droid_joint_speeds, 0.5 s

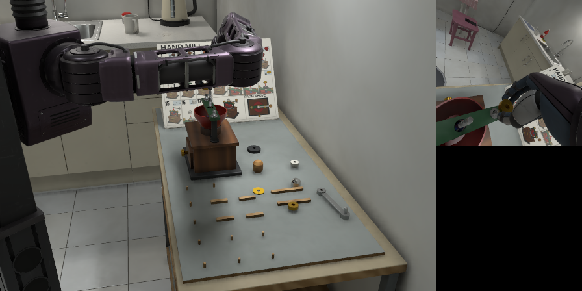R joints 89 33 -85 84 117 -69 -51, 506 -31 235, 0 0 -100, -13 99 0, 20, tips 13 22 105, 20 53 106, 5 55 105, -9 36 47, -18 35 43. Torso joints 688. Base. Camera -318 -889 656, 63 62 -46, 70 -72 0

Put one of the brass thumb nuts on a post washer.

[-0.04, 0.01, 0.00, 0.00, -0.02, 0.02, -0.02, 0.93, 0.000, 0.000, 0.000, 0.000, 0.000, 0.000, 0.000, 0.000, 0.000, 0.000, 0.000, 0.000, 0.000, 0.000, 0.000, 0.000, 0.000, 0.000, 0.000]
